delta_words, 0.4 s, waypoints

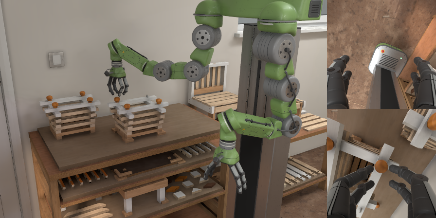R -250 517 1771, 0 100 0, -82 0 58, 30, tips 18 -23 147, 18 23 147, -18 24 147, -18 -24 147. L 242 682 1114, 0 100 0, -77 0 63, 126, tips 18 74 147, 18 -74 147, -18 -74 147, -18 74 147. Base. Camera 770, 0 33 95, 100 -1 0

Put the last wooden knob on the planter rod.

R right 34 up 5 away 38 ccw 25 close 1t500500500i500501500m500500500r500500500 L right 0 tipaway 0 B500500500
